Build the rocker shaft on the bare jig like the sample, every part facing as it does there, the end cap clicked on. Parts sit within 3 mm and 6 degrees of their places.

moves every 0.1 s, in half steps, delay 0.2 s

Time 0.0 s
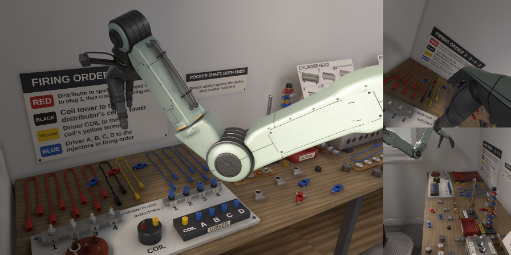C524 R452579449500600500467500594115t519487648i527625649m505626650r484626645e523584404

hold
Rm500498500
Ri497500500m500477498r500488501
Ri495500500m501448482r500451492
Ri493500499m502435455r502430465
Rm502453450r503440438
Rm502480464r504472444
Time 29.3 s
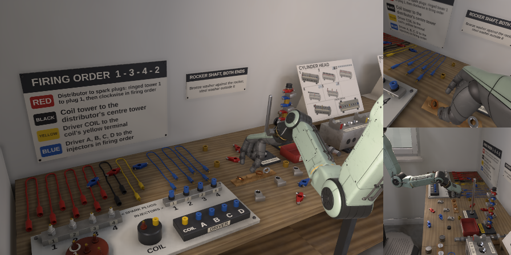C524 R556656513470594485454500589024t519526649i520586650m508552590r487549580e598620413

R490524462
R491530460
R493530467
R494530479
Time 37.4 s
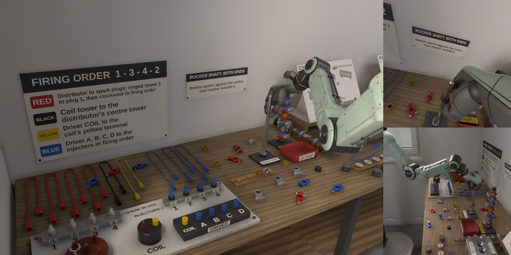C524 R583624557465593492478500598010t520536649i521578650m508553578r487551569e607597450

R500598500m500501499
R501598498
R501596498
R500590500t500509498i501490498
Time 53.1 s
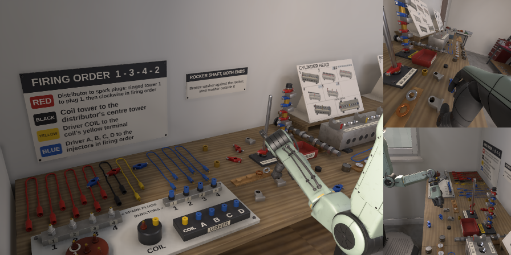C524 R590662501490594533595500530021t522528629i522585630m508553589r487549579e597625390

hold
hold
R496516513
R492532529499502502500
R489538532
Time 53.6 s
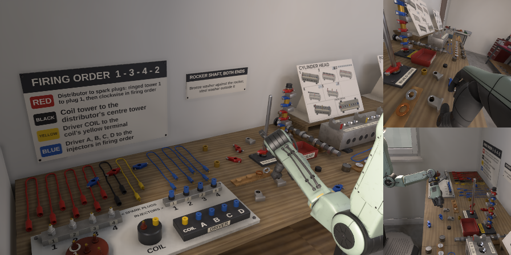C524 R590662502490594533595500530021t522528629i522585630m508553589r487549579e597625391

R490538526500502500500t500501500i500498500
R493534517t500505500i501495500
R497526512
R498514506i501495500
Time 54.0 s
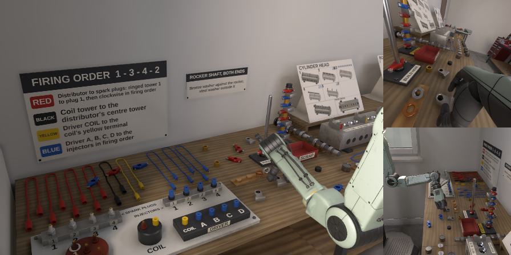C524 R588671508490594532596500529021t522529629i523584630m508553589r487549579e595624396

Ri500495500
Rt500501500i500495500
Rt500502500i500495500
Rt500503500i500498500
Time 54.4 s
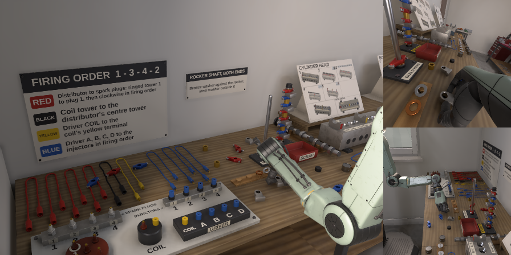C524 R587673509490594533596500529012t522534629i523577630m508553589r487549579e594624397

Rt500500499
Rt501503498i501497498m500500498r500500498
Rt500505497i501494497m500500496r500500496
R500496500t500506498i501494497
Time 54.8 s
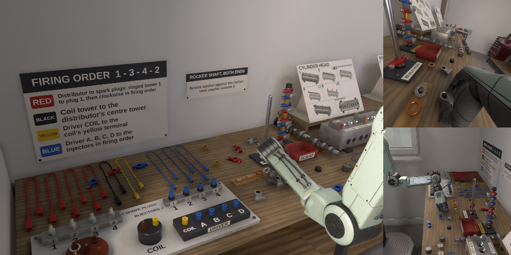C524 R587673509490594533596500529011t522534629i524576631m508553589r487549579e595624397

R499472502t500507498i501492497m500500496r500500497
R500446508m500500496r500500497
R498426522500498500500m500500496r500500497
R498414535500496500500m500500496r500501497
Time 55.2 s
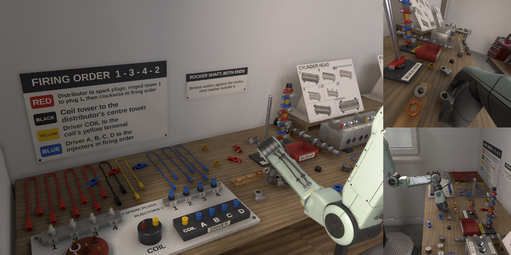C524 R587669510490594533596500529009t522535628i524575630m508553584r487549575e594624398

R497408547500494500500m500500496r500501497
R496408551498494499500
R495408553500494500500m500500497r500501497
R494406555500494500500
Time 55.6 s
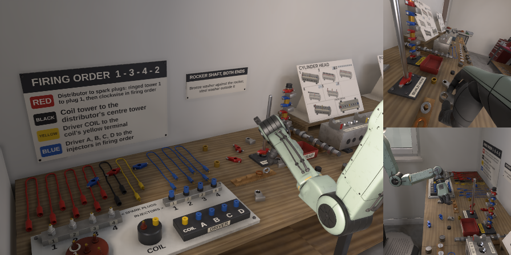C524 R587650518489594532595500532009t522536628i524575630m508553579r487550571e591621409

R495406553500494500500m500501498r500501498
R495406553500492500500
R496408555500492500500
R496410555500494500500
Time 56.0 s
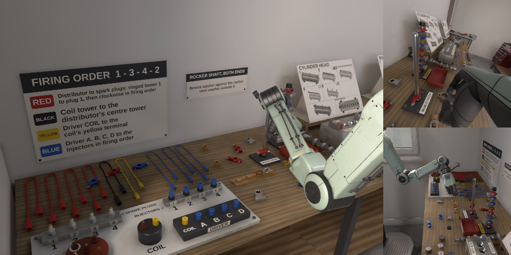C524 R585630529487594532593501537009t522536628i524575630m508554576r487551568e588614424

R496410557500494500500
R495412559502492501500
R495420561502492501500
R497432560501494498500
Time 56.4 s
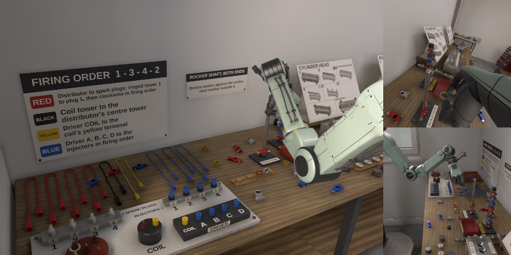C524 R584609542485594531591501542010t522536628i524575630m508554576r487551568e585603441

R498452549501496498500
R498472535502496501500
R497488516
R499496504
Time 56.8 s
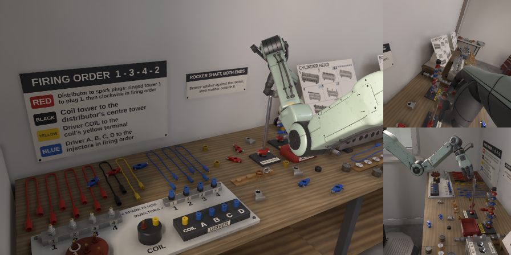C524 R584597554485594530589500546010t522536628i524575630m508554576r487551568e584594452

hold
hold
hold
R501510498500504500500
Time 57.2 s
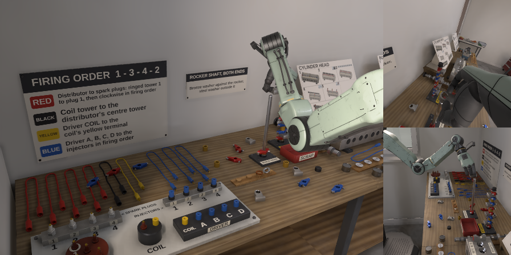C524 R583596555484594530589500546010t522536628i524575630m508554576r487551568e584593452

R499522498500508500500
R498528499
R498528499
R501534498
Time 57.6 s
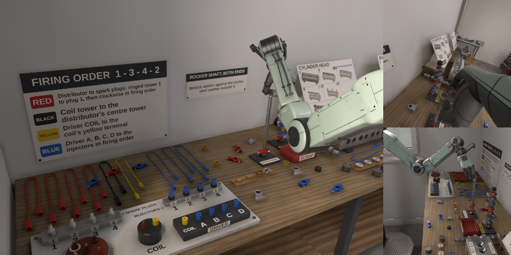C524 R583600555485594531590500543010t522536628i524575630m508554576r487551568e583595450

R501542498
R500562500
R500580500
R501592498
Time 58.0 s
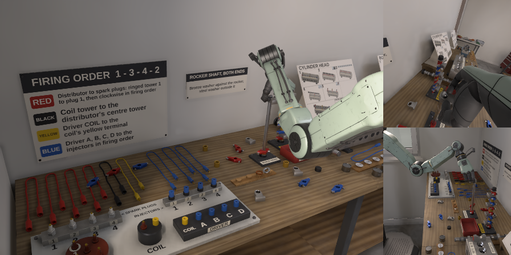C524 R583610555485594531590500543010t522536629i524575630m508554576r487551568e584598447

R501592498
R501594498
R501594498
R501594498502502501500
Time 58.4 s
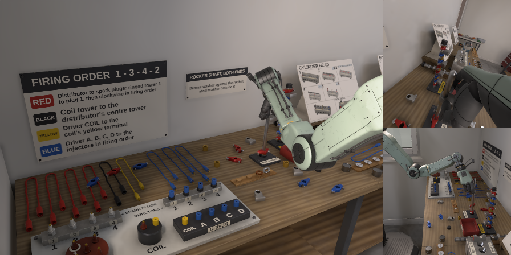C524 R583631555485594531590500543010t522536629i524575630m508554576r487551568e586604441

R501594498
R501592498
R501586498t501504498i501494497r500501499
R501568498t500501499i500498499r500500499
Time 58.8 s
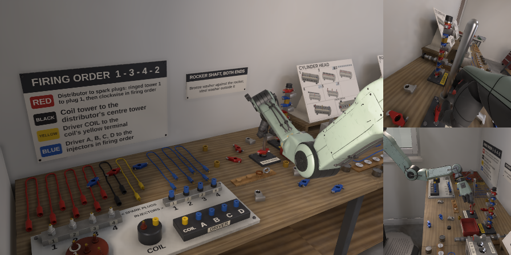C524 R583651555485594531590500543010t522536629i524575630m508554576r487551568e586606437

R500544500t500499500i500501500r500499500
R500522500r500499501
Rt500499500i500501500
Rt500499500
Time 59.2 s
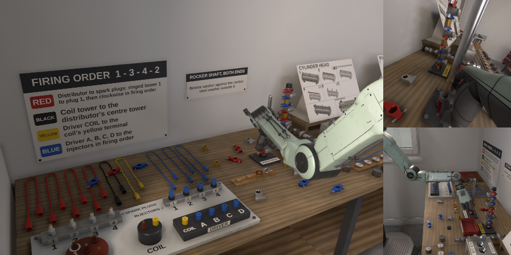C524 R583662555485594531590500543012t523535629i523576631m508554576r487550568e586607437

Rt500496501i500503500
Rt499492500i499508499m500499504r500499503
Rt500493501m500500507r500499506
Rt500497500i499505500m500500507r500499507
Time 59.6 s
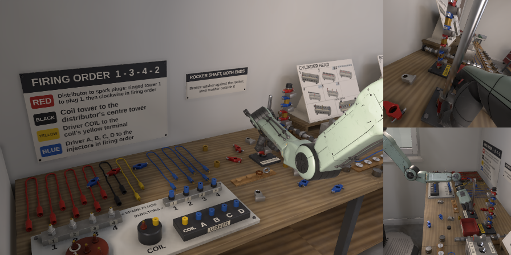C524 R583662555485594532590500543017t523530629i523580630m508554577r487550569e586607437

Rm500500507r500499507
R501496498t500501499m500499506r500499505
R504478495m500499505r500499504
R505462489r500500502
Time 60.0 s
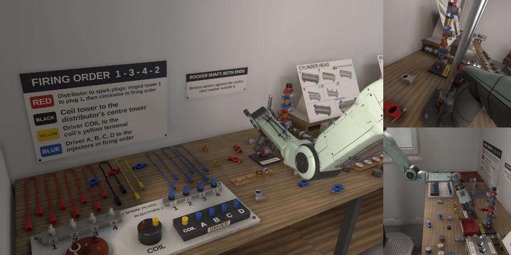C524 R583662555485594532590500543023t523527629i522585630m508553586r487549578e587607437

R512464474
R516478459500498500500m500500501
R508486452500492500500
R490490455498484499500
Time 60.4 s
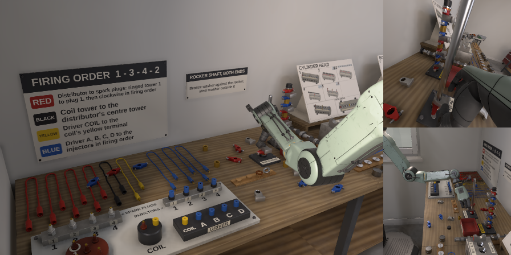C524 R586655549485594532590500543022t522527629i522585630m508552589r487548580e588611431

R469494464498474499500
R453496469500468500500
R447498476500466500500
R444498484500466500500
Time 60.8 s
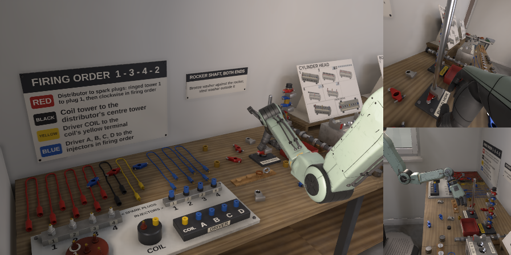C524 R580653541480594528581500559022t522527629i522585630m508552589r487548580e590616421

R445498488499466502500
R446498493499466502500
R447500495500466500500
R447500495500464500500
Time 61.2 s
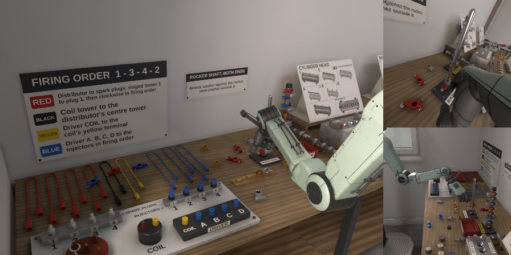C524 R567653537473594522563500578022t522527629i522585630m508552589r487548580e590618418

R449500496499466502500
R454498499499470502500
R462498501499474502500
R473500500500482500500
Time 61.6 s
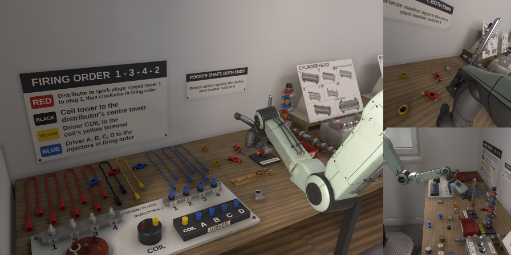C524 R556653536469594514541500591022t522527629i522585630m508552589r487548580e589617418

R486502498502490501500
R496500499
R500500500499500502500
hold
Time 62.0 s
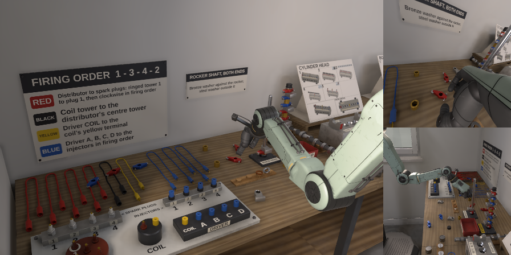C524 R552653536468594512533499595022t522527629i522585630m508552589r487548580e589617418

B501500501
B504500509
B511500524
R498500501 B517501537
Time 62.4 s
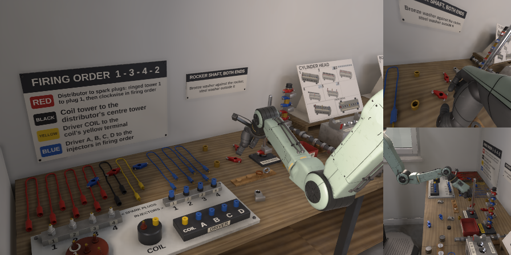C524 R550653536467594511532500595022t522527629i522585630m508552589r487548580e588617419

R495502503 B519501540
B516501534
B510500521
B506500505
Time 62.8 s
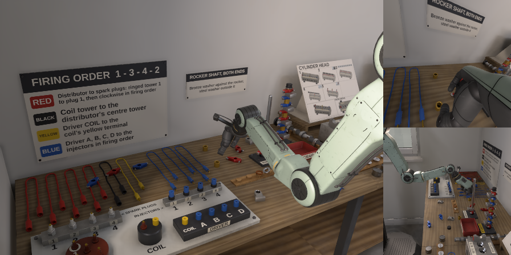C524 R527653536466594507521500598022t522527629i522585630m508552589r487548580e579617424

R507496498 B512500491
R504500501 B521500483
B524500482
B516500488
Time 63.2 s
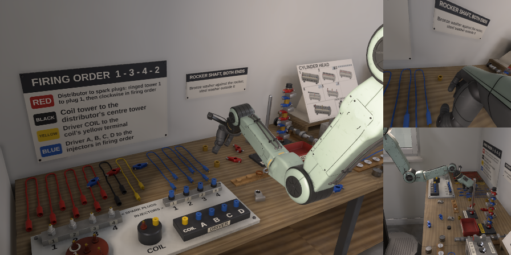C524 R528652541466594508522500597022t522527629i522585630m508552589r487548580e577617429

B505500498
B499500511
B499500524
R496500499 B500500536
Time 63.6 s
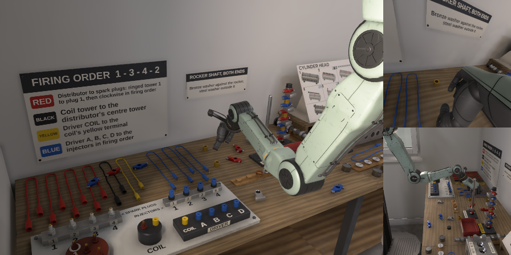C524 R527653546466594508523500597022t522528629i522585630m508552589r487548580e576617433

B500500545
B500500551
B500500556
R502496494 B500500560
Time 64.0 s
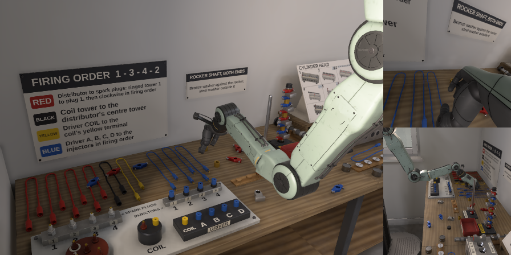C524 R505654536465594503510500599022t522528629i522585630m508552589r487548580e569617429

R499500498 B500500561
R498502501 B500500559
B500500555
B500500550
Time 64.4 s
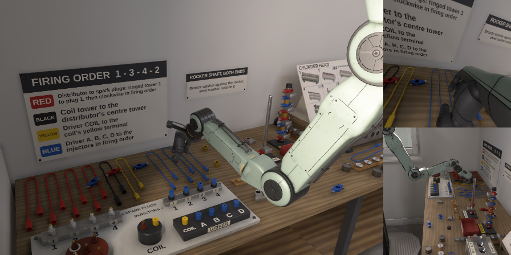C524 R478653515465594497492500600022t522528629i522585630m508552589r487548580e560617422

B500500543
B500500534
R501500502 B500500523
B500500511
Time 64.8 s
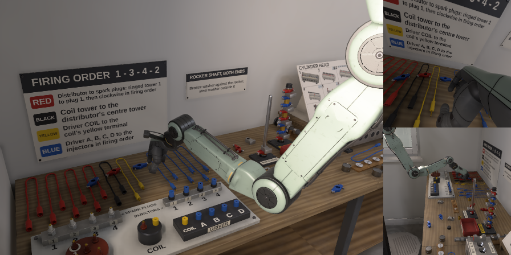C524 R461653497466594493479500598022t522528629i522585630m508552589r487548580e554617417

R503500503 B504500503
B516500500
B530500499
B539500499
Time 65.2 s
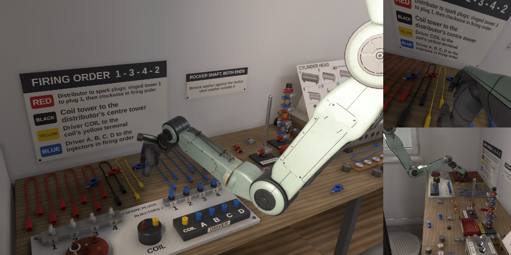C524 R457652496466594492477500597022t522528629i522585630m508552589r487548580e551617417

B539500499
B531500499
B517500499
hold
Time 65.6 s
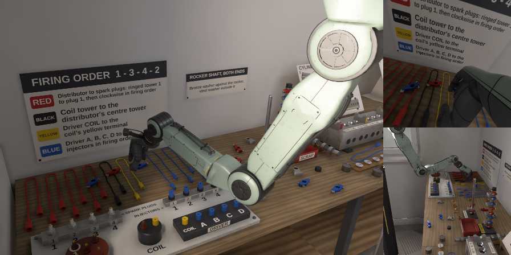C524 R443654507467594491477501597022t522528629i522585630m508552589r487548580e538617427

hold
hold
hold
hold
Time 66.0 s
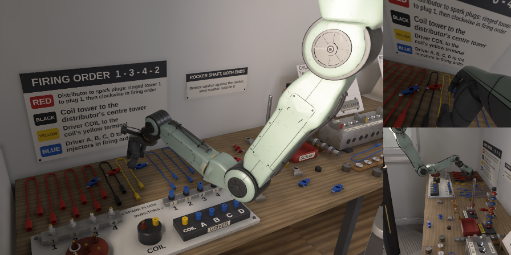C524 R443652507466594492477500597022t522528629i522585630m508552589r487548580e538617428

R500506500
R502518499e500518500
R502534499e500536500
R500544500e500544500
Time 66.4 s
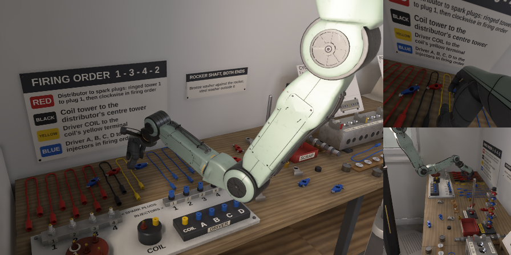C524 R443655507466594492477500597022t522528629i522585630m508552589r487548580e538618428

R498540501e500542500
R500530500e499536502
hold
hold
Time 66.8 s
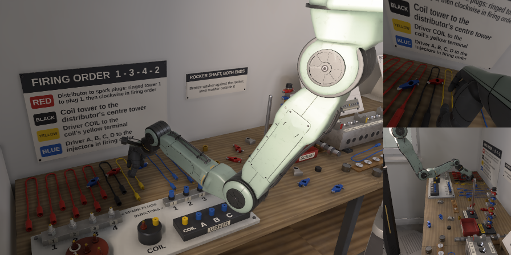C524 R443664507466594492477500597022t522528629i522585630m508552589r487548580e538628428

hold
hold
hold
R485500502500490500500
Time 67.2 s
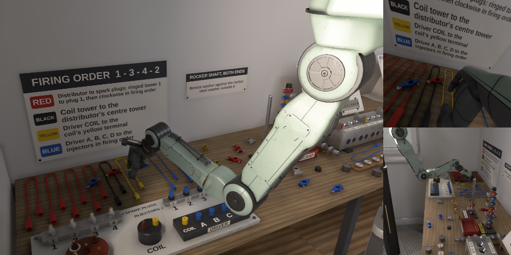C524 R443664507466594492477500597022t522528629i522585630m508552589r487548580e538628428

R467500505500480500500
R454498507500472500500
R448500508500466500500
R445498509500464500500
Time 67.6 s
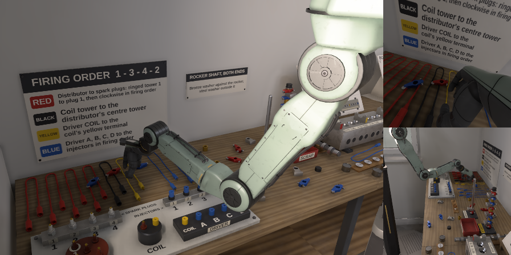C524 R437664508468594487464500593022t522528629i522585630m508552589r487548580e534625432

R445498509500464500500
R445496509499464502500
R446498507499464502500
R448498508502466501500
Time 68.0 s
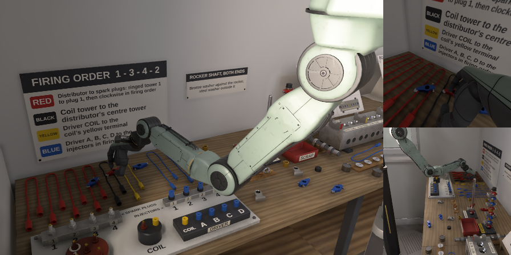C524 R425664509473594479440501580022t522528629i522585630m508552589r487548580e525617442

R452498507502470501500
R463496504499478502500
R478498504499486502500
R491498504500492500500
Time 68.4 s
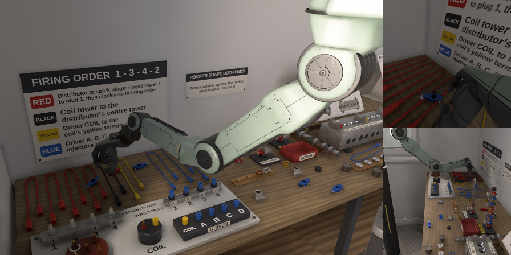C524 R415663510478594473423501564022t522528629i522585630m508552589r487548580e516607451

hold
R501500498
hold
hold
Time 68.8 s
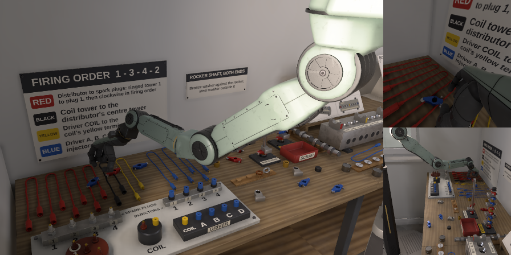C524 R414663510479594472421501561022t522528629i522585630m508552589r487548580e515604452

hold
R491516489501504502500
R481530478501508502500
R479538473500508500500
R480536475502506501500t500502500i500498500
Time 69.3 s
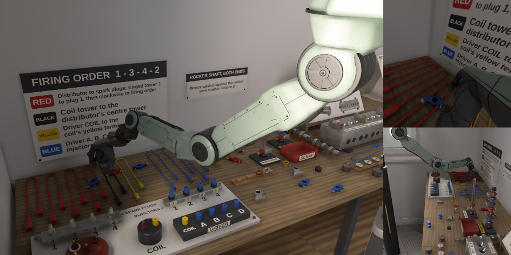C524 R412666509478594473422500563022t522528629i522585630m508552589r487548580e514606450

R487536482502504501500t500505500i501495500
R493530490500504500500
R497514497i501495500
Rt500502500i501495500
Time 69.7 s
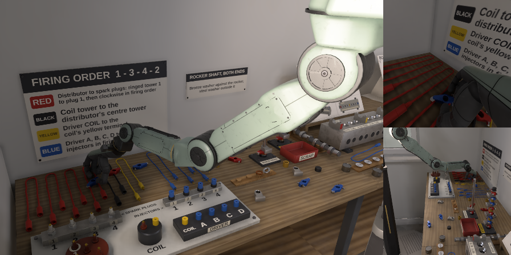C524 R409673504477594475425499566018t523530629i523582630m508552589r487548580e512606448

R500500500i500495500
Rt499502500i500495500
Rt499503500i500495500
Rt500504500i500498500
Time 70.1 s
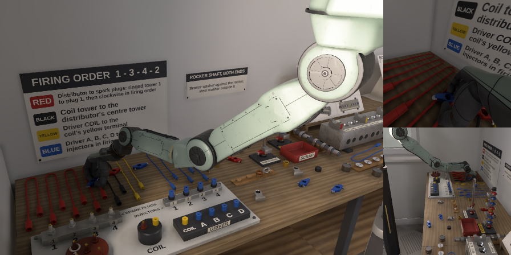C524 R408675504477594475425500567012t523533629i524576631m508552589r487548580e512606448

Rt500501499i500499499
Rt501503498i501496498m500500497r500500497
R500500500t501506497i501493496m500499496r500500496
hold
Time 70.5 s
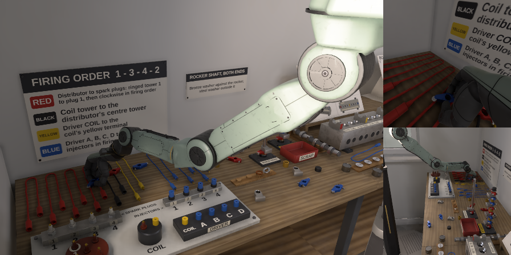C524 R408675504477594475425499567010t522535629i524574631m508552589r487548580e512606448

Rt501507498i502492497m500500496r500500497
Rm500500496r500500497
Ri501492497m500500496r500500497
Rm500500496r500501497
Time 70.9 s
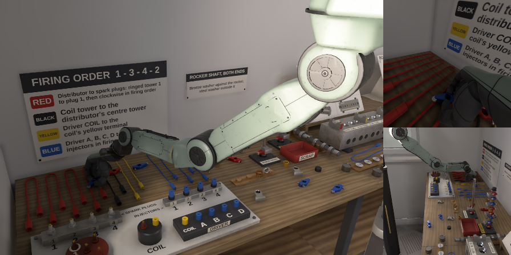C524 R408675504477594475425500567008t522536628i524573630m508552584r487549575e512606448

Rm500500496r500501497
hold
R504484501m500501497r500501497
R510458503
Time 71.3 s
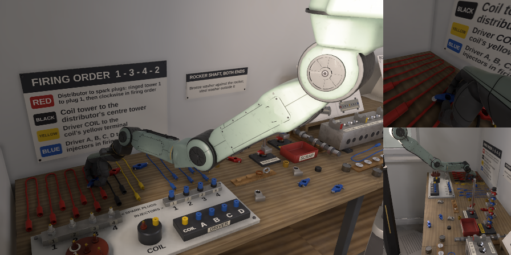C524 R408675504477594475425499567008t522536629i524573631m508552579r487549571e512606448

R527446508500504500500
R550448515500506500500m500501499r500501498
R571454521498508499500
R588458526498510499500
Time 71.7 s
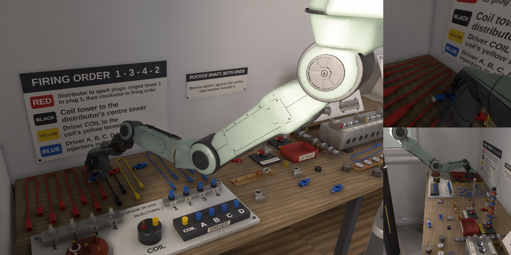C524 R413666505476594476427499568008t522536629i524573631m508553577r487550569e518611446

R596460528500510500500
R598460529500510500500
R598460529499512498500
R598460529499512498500
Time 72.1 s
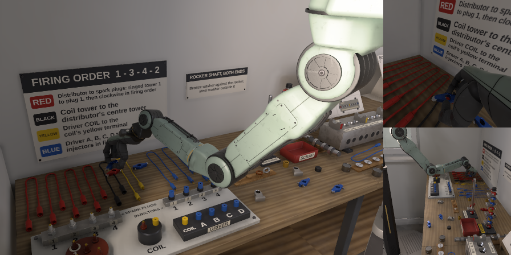C524 R432656511474594478432498574008t522536629i524573631m508554576r487551567e531619443

R598460529498510499500
R598460529498510499500
R598460529499512498500
R598458529499512498500
